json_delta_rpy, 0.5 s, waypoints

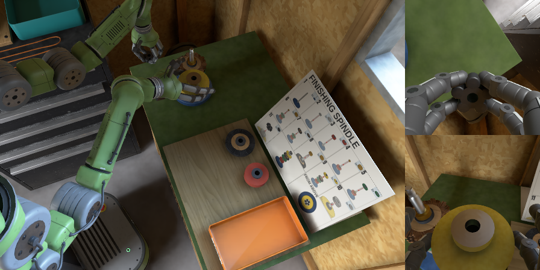R 641 13 226, 87 2 -50, 3 -100 0, 126, tips 18 -74 147, 18 74 147, -18 54 149, -18 -55 149. L 631 287 75, 0 0 -100, -57 82 0, 10, tips 18 13 145, 18 -13 145, -18 -22 147, -18 23 146. Base. Camera 283 -482 1073, 28 34 -90, 80 -60 2

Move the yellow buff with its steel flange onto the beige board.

{"right": {"position": {"x": -52.4, "y": -85.8, "z": -100.0}, "rotation": {"roll": -0.3, "pitch": -0.1, "yaw": -7.5}, "thumb": {"thumb_x": 0.0, "thumb_y": 0.1, "thumb_z": 0.0}, "index": {"index_x": 0.0, "index_y": -0.2, "index_z": 0.1}, "middle": {"middle_x": 0.0, "middle_y": -8.4, "middle_z": 0.6}, "ring": {"ring_x": 0.0, "ring_y": 9.4, "ring_z": 0.7}}, "left": {"position": {"x": -0.4, "y": 1.1, "z": -0.5}, "rotation": {"roll": 0.0, "pitch": 0.0, "yaw": 0.6}, "grip": 0.00, "thumb": {"thumb_x": 0.1, "thumb_y": -11.0, "thumb_z": -5.1}, "index": {"index_x": 0.0, "index_y": 13.0, "index_z": -5.0}, "middle": {"middle_x": 0.0, "middle_y": 29.8, "middle_z": -13.8}, "ring": {"ring_x": 0.0, "ring_y": -27.1, "ring_z": -11.9}}, "base": {"forward": -0.7, "left": 0.0, "turn_left": 0.0}}
